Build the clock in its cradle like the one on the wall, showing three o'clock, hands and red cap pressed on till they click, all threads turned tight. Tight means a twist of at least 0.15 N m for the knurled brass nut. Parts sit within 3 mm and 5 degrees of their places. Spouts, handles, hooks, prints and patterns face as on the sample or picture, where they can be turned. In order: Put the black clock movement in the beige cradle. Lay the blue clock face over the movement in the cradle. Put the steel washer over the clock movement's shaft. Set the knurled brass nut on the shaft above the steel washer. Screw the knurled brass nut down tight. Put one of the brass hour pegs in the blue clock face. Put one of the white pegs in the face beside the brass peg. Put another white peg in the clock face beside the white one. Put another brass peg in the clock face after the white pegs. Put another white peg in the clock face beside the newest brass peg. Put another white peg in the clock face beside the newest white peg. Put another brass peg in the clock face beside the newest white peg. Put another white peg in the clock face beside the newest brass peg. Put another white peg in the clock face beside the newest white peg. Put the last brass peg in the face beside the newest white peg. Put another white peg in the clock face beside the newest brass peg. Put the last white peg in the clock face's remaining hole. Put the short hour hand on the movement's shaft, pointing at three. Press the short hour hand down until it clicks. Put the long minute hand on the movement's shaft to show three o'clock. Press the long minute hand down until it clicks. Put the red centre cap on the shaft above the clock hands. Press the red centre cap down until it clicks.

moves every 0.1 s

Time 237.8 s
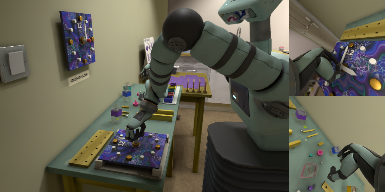C519 R504571522500600500401500510027t513512591i513567592m505536562e596518548 L489594398500600500569500572000t514470587i516452590m506463556e520500362

R474506499t499485512i499516513 L501493499500501500500t500502500i500498500
R479505499500499500500t500488511 L502488496500502500500t500503500i500497500
R487502499 L503485489500505500500t500503501i499496500m500500501
R495499498i500500501 L505484474500514500500t500502502i499497501m500500504
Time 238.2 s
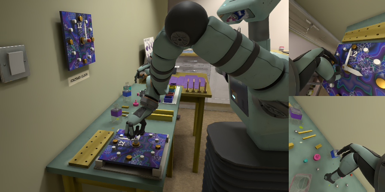C519 R495574523501600500400501509048t513498603i513581605m505536562e587518547 L490589395500600500574500567004t514473588i515449590m506463556e521497358

R500498498 L507485458500523500500t500502502i499497501m500500505
R501498498 L507486450500528500500m500500505
L507486448500529500500t501502501
L508486449500529500500
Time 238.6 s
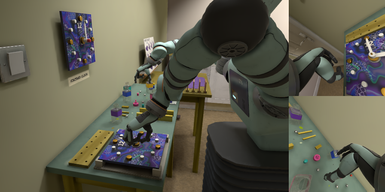C519 R495574522500600500400500509048t513498604i512580605m505536562e587518547 L493583373500600500595500531007t514474590i515446591m506463561e531498325

L508486450500529500500e556530418
L508485449500529500500e567536428
L508485448499529499500
L507485448499529500500m500500501
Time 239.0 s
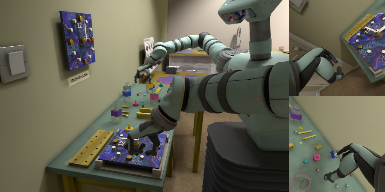C519 R495574522500600500400500509048t513498604i512580605m505536562e587518547 L496577351501600500599499487008t515475590i515446591m506463562e560512293

L506485449500529500500
L506485450499528500500
L506486454499527500500
L505489466499521501500
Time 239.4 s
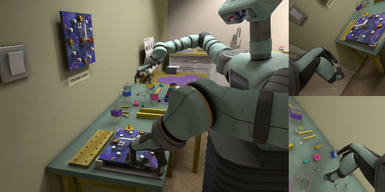C519 R495574522500600500400500509048t513498604i512580605m505536562e587518547 L498571330500600501586500449008t515475590i515446591m506463562e582525285

L504493479500514501500
L503496490500507500500
hold
hold
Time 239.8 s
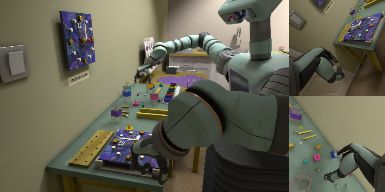C519 R495574522500600500400500509048t513498604i512580605m505536562e586518547 L499570327499600501581501441008t515475590i515446591m506463562e585526285

hold
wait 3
R501498501
hold
hold
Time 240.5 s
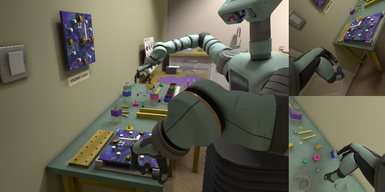C519 R495574523500600500400500509048t513498604i512580605m505536562e587518547 L499570327500600501581501441008t515475590i515446591m506463562e585526285

hold
B500497500
B502488500
B504475501
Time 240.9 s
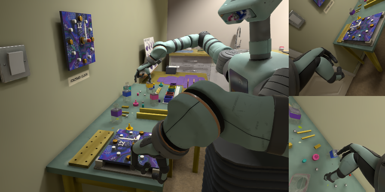C519 R495573525500600501400500509048t513498604i512580605m505536562e587518549 L499571328500600501581501441008t515475590i515446591m506463562e585526287

B506463501
B507453501
B509445501
B509441501
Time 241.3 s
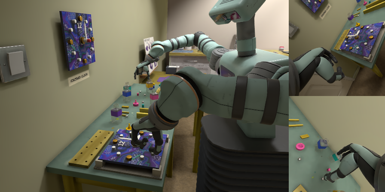C519 R493574548500600500400500509048t513498604i512580605m505536562e585518569 L498570352500600500581501442008t515475590i515446591m506463562e584526307

B509439500
L501499498500500500500 B509441501
B509446501
B508453501
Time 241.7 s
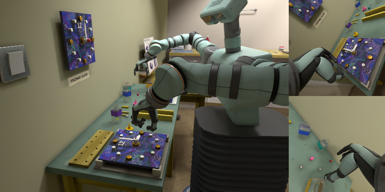C519 R491574573500600500400500508048t513498604i512580605m505536562e583518595 L497570378500600500581500442008t515475590i515446591m506463562e583526333

B506463500
B504475500
R502496495 L502500495 B502488500
hold
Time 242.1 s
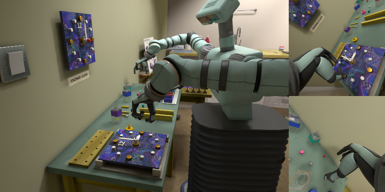C519 R491574583500600500400500508048t513498604i512580605m505536562e582518607 L496570387500600500581500442008t515475590i515446591m506463562e583526345

hold
hold
hold
hold
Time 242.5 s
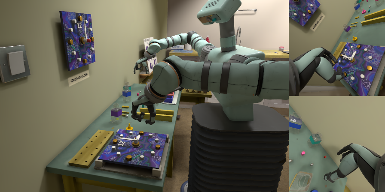C519 R491574582500600500400500508048t513498604i512580605m505536562e583518607 L496570386500600500581500442008t515475590i515446591m506463562e582526345

hold
hold
hold
R498505499
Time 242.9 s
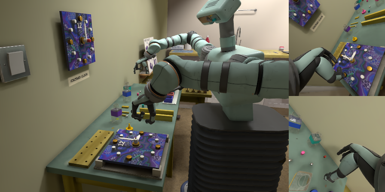C519 R491574582500600500400500508048t513498604i512580605m505536562e583518607 L496570386500600500581501442008t515475590i515446591m506463562e582526345

R493514499500500499500
R486527499500499498500
R480538499500499497500
R478542499500499497500
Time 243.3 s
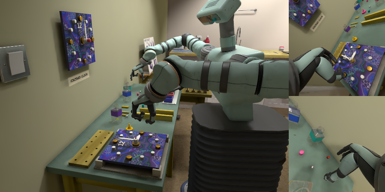C519 R484588581505600500400505507048t513498604i512580605m505536562e573521606 L496570386500600500581500442008t515475590i515446591m506463562e582526345

R480540499500499498500
R487531499500499499500
R495519499500500499500
R500508500
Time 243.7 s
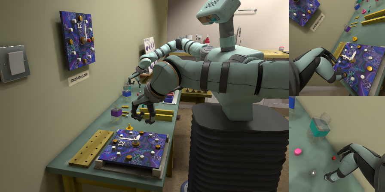C519 R478600581507600500400507506048t513498604i512580605m505536562e564526604 L496570386500600500581500442008t515475590i515446591m506463562e583526345

R501502500
hold
hold
hold
R501503501
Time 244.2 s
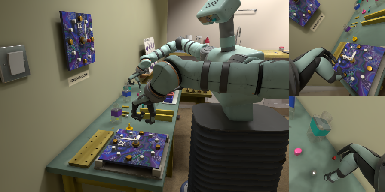C519 R478601581507600500400507506048t513498604i512580605m505536562e563527604 L496570386500600500581500442008t515475590i515446591m506463562e583526345

R502507501
R502507500
R501505500500499500500
R500503500
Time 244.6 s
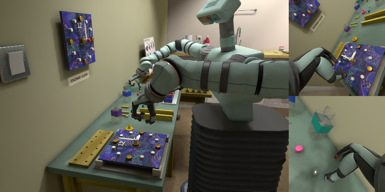C519 R479604581507600500400507506048t513498604i512580605m505536562e563528603 L496570386500600500581500442008t515475590i515446591m506463562e583526345

R501501500
R504499500
R506498500
R507498500
